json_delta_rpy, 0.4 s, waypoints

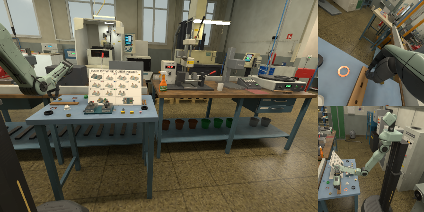R 602 54 930, 0 0 -100, 8 100 0, 2, tips 19 41 149, 21 71 150, 8 54 76, -14 50 68. Base. Camera -602 -560 1320, 92 -16 -37, -15 -99 5

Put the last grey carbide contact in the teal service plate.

{"arm": {"position": {"x": -17.2, "y": -29.0, "z": 5.6}, "rotation": {"roll": 0.1, "pitch": 0.2, "yaw": -16.6}, "grip": 0.00, "thumb": {"thumb_x": 1.7, "thumb_y": 9.1, "thumb_z": -2.2}, "index": {"index_x": 1.1, "index_y": -8.5, "index_z": -2.3}, "middle": {"middle_x": 0.0, "middle_y": 0.0, "middle_z": -0.3}, "ring": {"ring_x": 0.0, "ring_y": 0.1, "ring_z": -0.2}}}
